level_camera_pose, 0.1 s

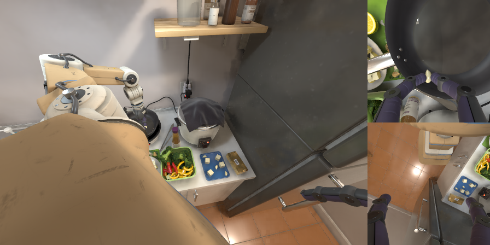R 252 231 -7, 0 100 0, -58 0 81, 126, tips 0 -74 146, 0 74 147. L -232 562 494, 0 100 -1, -5 1 100, 6, tips 0 11 146, 0 -11 147. Base. Head 54 47. Camera 704, 0 73 68, 100 0 0
R563558248500600500442500581126t500500500i500500500 L442640373500600499495501600006t500500500i500500500 B500500500 E500500

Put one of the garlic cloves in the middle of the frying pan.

L435642384500600499483501599000t500494497i500510496
